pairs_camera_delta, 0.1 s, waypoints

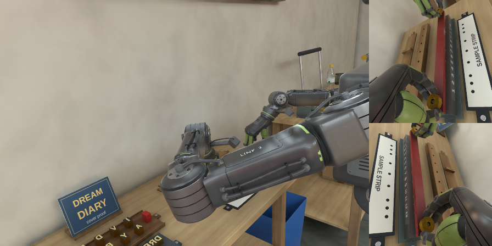R 295 111 1138, 8 95 30, -96 16 -24, 19, tips 13 29 124, 24 64 125, 6 63 125, -10 40 62, -21 39 56. L 96 188 938, 8 95 29, -28 30 -91, 19, tips 15 -29 124, 24 -64 125, 6 -63 125, -10 -43 56, -22 -42 51. Base. Camera 538, -8 -95 -29

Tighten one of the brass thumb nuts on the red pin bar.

R: position x=+0 y=+0 z=-1 rotation rx=+1.3 ry=+19.1 rz=+5.8 grip=-14 thumb thumb_x=+3 thumb_y=+15 thumb_z=-5 index index_x=-1 index_y=-9 index_z=-2 middle middle_x=+0 middle_y=-7 middle_z=-3 ring ring_x=+0 ring_y=+0 ring_z=-3 little little_x=+0 little_y=+0 little_z=+0 | L: position x=+1 y=+1 z=+1 rotation rx=+1.8 ry=+21.9 rz=+6.6 grip=-14 thumb thumb_x=+2 thumb_y=-15 thumb_z=-5 index index_x=-2 index_y=+10 index_z=-3 middle middle_x=+0 middle_y=+5 middle_z=-2 ring ring_x=+0 ring_y=+0 ring_z=+0 little little_x=+1 little_y=+0 little_z=+0 | base forward=-1 left=+0 turn_left=+0.0
